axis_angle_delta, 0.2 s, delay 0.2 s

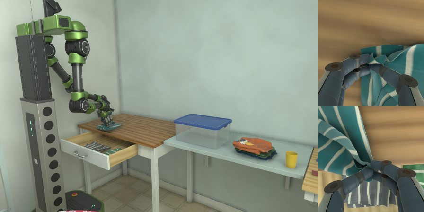R 427 -27 852, 33 3 -95, 1 -100 -3, 0, tips 0 -5 141, 12 7 144, -12 7 144. L 608 171 796, 2 2 -100, 4 -100 -2, 0, tips 0 7 142, 12 -8 144, -12 -7 143. Base. Camera -812 -1598 1400, 77 61 -20, 62 -79 -2

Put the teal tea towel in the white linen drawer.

right position: 0.0 0.0 0.0; thumb: 0.0 1.5 -0.8; index: 0.0 -1.4 -0.7; middle: 0.0 -1.4 -0.7
left position: 0.0 0.0 1.8; thumb: 0.0 -1.7 -0.9; index: 0.0 1.4 -0.7; middle: 0.0 1.2 -0.5
base: 0.0 0.0 0.0
